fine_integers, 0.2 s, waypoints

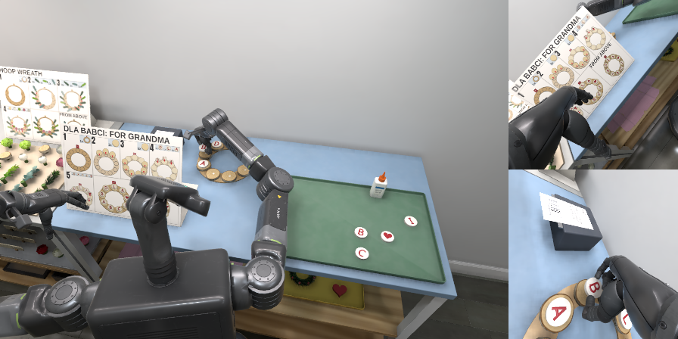R 725 -63 38, 0 0 -100, 88 47 0, 22, tips 16 21 107, 17 71 107, 6 45 63, -10 42 56, -22 42 51. L 340 310 146, 3 -3 -100, -79 61 -4, 96, tips 15 12 123, 21 -106 124, 4 -106 125, -13 -107 122, -28 -104 102. Base. Camera -246 -168 880, 70 -7 -71, -11 -99 -1
72497,-6307,3797,16121,26926,4,2181,1641,2127,10676,1689,7121,10729,621,4495,6261,-1006,4202,5601,-2206,4167,5076,33983,30955,14567,-13871,28032,-646,9600,1506,1200,12308,2108,-10567,12423,399,-10621,12530,-1253,-10688,12155,-2813,-10438,10221,0,0,0

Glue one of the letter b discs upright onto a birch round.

72349,-6526,3771,16123,26932,5,687,1664,2790,10512,1782,6484,10526,622,4497,6253,-957,4079,5738,-2162,4173,5101,33984,30962,14565,-13881,28003,-696,9600,1506,1198,12309,2108,-10566,12423,399,-10620,12529,-1253,-10688,12155,-2814,-10438,10221,-24,18,0
